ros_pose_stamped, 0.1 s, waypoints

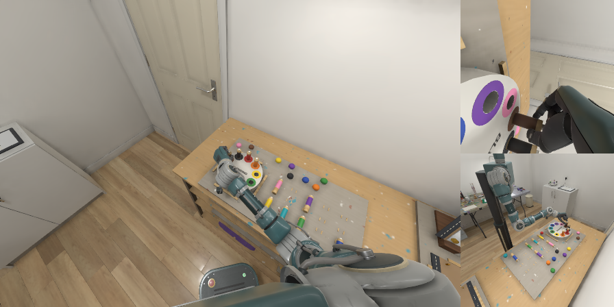R 613 -100 93, 60 -60 -53, 71 70 3, 9, tips 15 29 124, 15 61 126, 6 45 64, -10 43 58, -21 42 52. Base. Camera 127 -17 716, 62 -12 -78, -19 -98 0
pose: {position: {x: 0.6127, y: -0.0996, z: 0.0925}, orientation: {x: 0.346, y: 0.804, z: -0.177, w: 0.451}}
gripper: {position: 0.0090}
thumb: {thumb_x: 0.0148, thumb_y: 0.0290, thumb_z: 0.1244}
index: {index_x: 0.0154, index_y: 0.0613, index_z: 0.1258}
middle: {middle_x: 0.0064, middle_y: 0.0447, middle_z: 0.0645}
ring: {ring_x: -0.0100, ring_y: 0.0425, ring_z: 0.0577}
little: {little_x: -0.0213, little_y: 0.0417, little_z: 0.0522}
base: {forward: 0.0000, left: 0.0000, turn_left: 0.000}

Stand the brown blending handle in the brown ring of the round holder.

pose: {position: {x: 0.6129, y: -0.1003, z: 0.0919}, orientation: {x: 0.345, y: 0.804, z: -0.176, w: 0.451}}
gripper: {position: 0.0000}
thumb: {thumb_x: 0.0152, thumb_y: 0.0330, thumb_z: 0.1239}
index: {index_x: 0.0159, index_y: 0.0573, index_z: 0.1253}
middle: {middle_x: 0.0063, middle_y: 0.0448, middle_z: 0.0633}
ring: {ring_x: -0.0101, ring_y: 0.0426, ring_z: 0.0579}
little: {little_x: -0.0209, little_y: 0.0417, little_z: 0.0521}
base: {forward: 0.0001, left: -0.0001, turn_left: 0.000}
